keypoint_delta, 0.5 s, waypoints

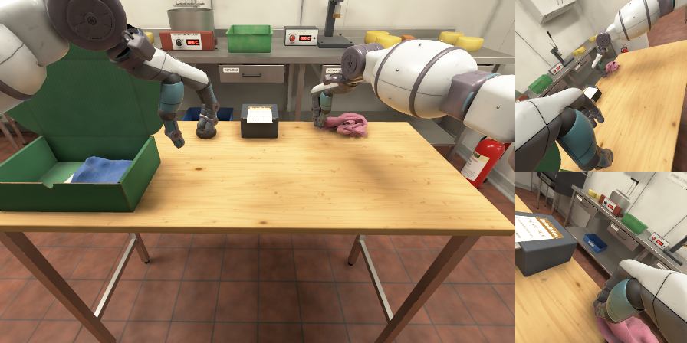R 213 387 794, 0 100 0, -33 -1 94, 0, tips 21 51 154, 30 61 154, 3 60 154. L -133 246 461, 0 100 0, -57 1 -82, 56, tips 22 -20 153, 30 -96 155, 6 -96 154. Base. Head 0 37. Camera 412, 0 61 80, 100 0 0

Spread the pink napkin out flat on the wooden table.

R502462487500499499500499499t505534484i499478489m503489494 L500500499t500500500i500500500m500500500 B500500500
